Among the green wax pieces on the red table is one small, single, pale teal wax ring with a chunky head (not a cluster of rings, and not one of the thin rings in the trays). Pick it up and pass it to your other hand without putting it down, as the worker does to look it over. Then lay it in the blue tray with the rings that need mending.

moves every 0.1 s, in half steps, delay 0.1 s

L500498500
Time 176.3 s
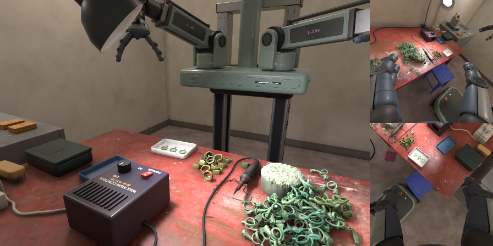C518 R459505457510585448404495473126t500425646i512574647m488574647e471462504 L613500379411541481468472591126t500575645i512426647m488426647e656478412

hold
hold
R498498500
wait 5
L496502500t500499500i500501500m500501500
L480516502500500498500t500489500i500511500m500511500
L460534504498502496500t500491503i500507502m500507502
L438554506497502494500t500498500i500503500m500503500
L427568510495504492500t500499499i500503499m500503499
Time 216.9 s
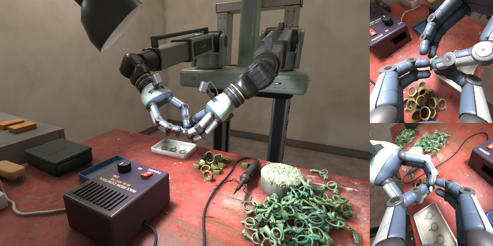C518 R496548388559561447422526443016t500483645i512516647m488516647e472507442 L498553387422562489487500599005t500513629i512489630m488492630e557511415

hold
Rt500504500i500495500m500495500
hold
Rt500504500i500494500m500494500
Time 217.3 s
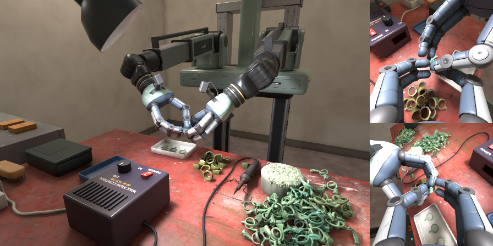C518 R496548387559561447422526443012t500485645i512514647m488514647e472507442 L498553387422562489487500599005t500513629i512489630m488492630e557511415

Rt500505500i500494500m500494500
Ri500494500m500494500
Rt500505500i500494499m500494499
R500498500t500501500i500497499m500498499
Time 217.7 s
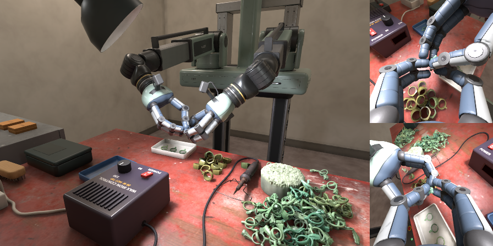C518 R496548387559561447422526443002t500489646i512509648m488507647e472507442 L499553387422562489487500599005t500513629i512489630m488492630e557511415

Rt500503499i500496498m500498499
Rt500503498
Rt500505498i500495498m500497499
hold
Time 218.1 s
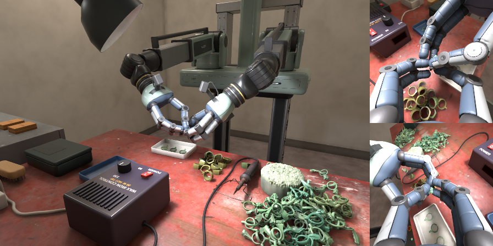C518 R496548387559561447422526443001t500490645i512509647m488507647e472507442 L498553387422561489487500599005t500513629i512490630m488492630e557511415

Rt500504499m500496499
hold
Lt500499500
Lt500501500i500499500m500499500
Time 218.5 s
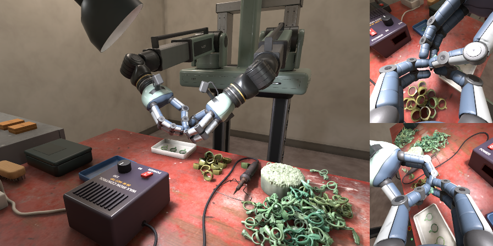C518 R496548387559561447422526443001t500490646i512509647m488507647e472507442 L499553387422561489487500599005t500513630i512489630m488492630e557511415

Lt500504500i500496500m500496500
Lt500505500i500495500m500495500
hold
Li500496501
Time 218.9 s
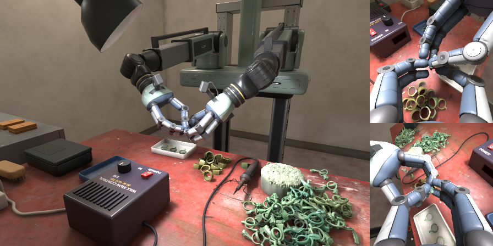C518 R496548387559561447422526443000t500490646i512509647m488507647e472507442 L498553387422561489487500599012t500517630i512487629m488488630e557511415

hold
Li500496501
hold
L500500500i500496502
R500496502 L502502500
R496494502 L506506499
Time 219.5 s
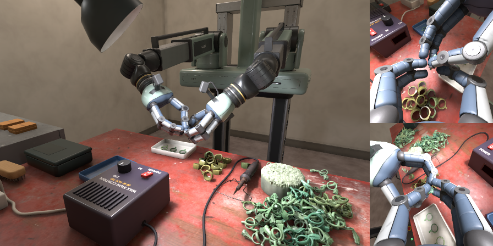C518 R496548387559561447422526443000t500490646i512508647m488507647e472507442 L499554387422561489487500599015t500518630i512484630m488487630e557511415

R492490503 L508510499
R486486503 L514512497t500505500i500494500m500492500
R476478504 L524516498t500506500m500491501
R462474506500502504500 L536514496
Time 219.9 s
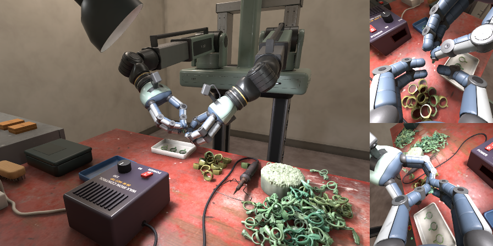C518 R494546388559561447422526443000t500490646i512505646m488507647e471506442 L500555387422561489487500599021t500520630i512480631m488484630e558512415

R440476500497506510500 L550506499m500495500
R419484494494510519500 L562492502
R400498484489514527500 L571478505
R391516477487518531500 L571468507
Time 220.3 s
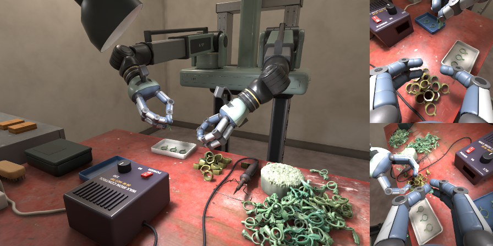C518 R483543387552563443418519446000t500490646i512505646m488507647e465502443 L509556386422561489487500599029t500524630i512477631m488477630e565513415

R390536471486520536500 L571464507
R398552470488520535500 L569462507
R417564474489516531500 L567460507
R440564480491514525500 L567460509
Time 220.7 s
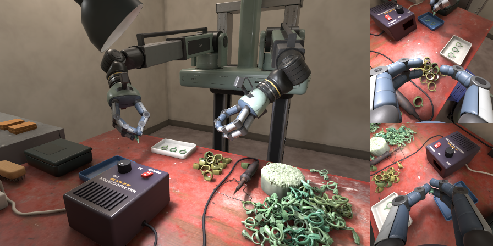C518 R462551381530567432411495455000t500490646i512505646m488507647e458507443 L523549388422561489487500599030t500524630i512477631m488477630e578507418

R465554488494510517500 L567460509
R483536494 L565462507
R494522499 L557468506
R498512500 L545474505
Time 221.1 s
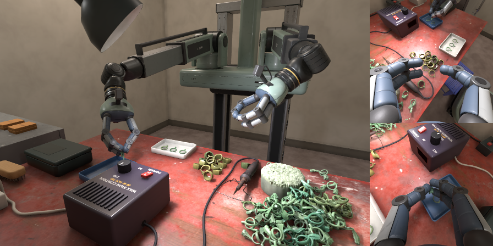C518 R457559380522567429409487459000t500490646i512505646m488507647e458513443 L533543389422562489487500599030t500524630i512477631m488477630e585503420

R500508500 L526482503
L512492503
hold
hold
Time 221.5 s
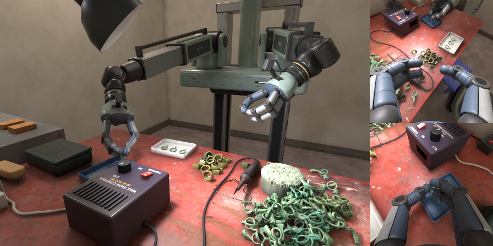C518 R457560380522567429409487460000t500490646i512505646m488507647e458515443 L538541390422562489487500599030t500524630i512477631m488477630e590500421

hold
R500506500
R500514500
R500518500
R500520500
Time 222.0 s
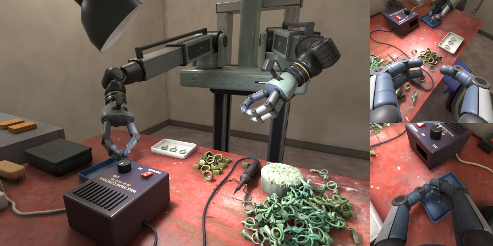C518 R457562380522567429409487460000t500490646i512505646m488507647e458515443 L538541390422562489487500599030t500524630i512477631m488477630e590500421

R500518500
R500516500
R500512500
R500510500
